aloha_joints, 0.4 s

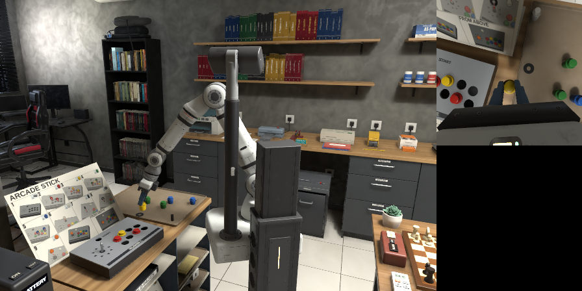R joints -74 21 121 -3 17 3, 205 498 912, 11 35 -93, 96 -29 1, 23. Torso joints 459. Base. Camera -1149 393 1533, 95 -17 -27, -18 -98 0
[-1.293, 0.370, 2.109, -0.044, 0.291, 0.056, 0.21, 0.459, 0.000, 0.000, 0.000]

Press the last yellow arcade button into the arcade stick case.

[-1.492, 0.311, 2.196, -0.014, 0.263, 0.015, 0.00, 0.459, 0.000, 0.000, 0.000]
